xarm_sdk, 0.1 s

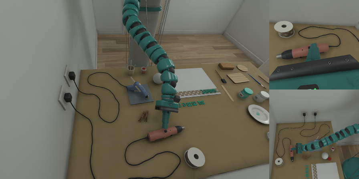R 969 -141 83, 81 -24 -53, -4 -93 36, 0. Camera 1183 -384 658, -61 18 -77, 17 98 9
arm.set_servo_cartesian([968.5, -141.4, 82.6, 145.6, -50.1, 25.1])
arm.set_gripper_position(0)

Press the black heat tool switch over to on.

arm.set_servo_cartesian([976.0, -137.4, 79.2, 145.7, -50.1, 25.0])
arm.set_gripper_position(1)
